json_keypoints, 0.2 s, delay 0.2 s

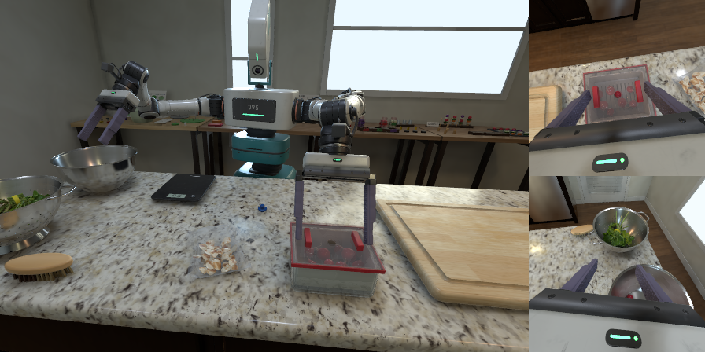R 657 -313 212, 70 -8 -71, -11 -99 0, 89. L 736 404 96, 49 12 -86, 25 -97 1, 126. Base. Camera 1171 401 391, -88 -29 -38, -33 95 2
{"right": {"points": [572.4, -303.4, 297.0, 663.0, -258.7, 212.2, 650.4, -367.5, 212.1]}, "left": {"points": [677.2, 389.9, 199.4, 754.6, 333.6, 96.5, 718.0, 475.3, 95.5]}, "base": [0.0, 0.0, 0.000]}

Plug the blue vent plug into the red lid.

{"right": {"points": [572.4, -303.5, 296.4, 663.1, -258.8, 211.6, 650.5, -367.6, 211.5]}, "left": {"points": [668.0, 380.2, 219.9, 745.3, 323.7, 117.0, 708.7, 465.4, 115.8]}}
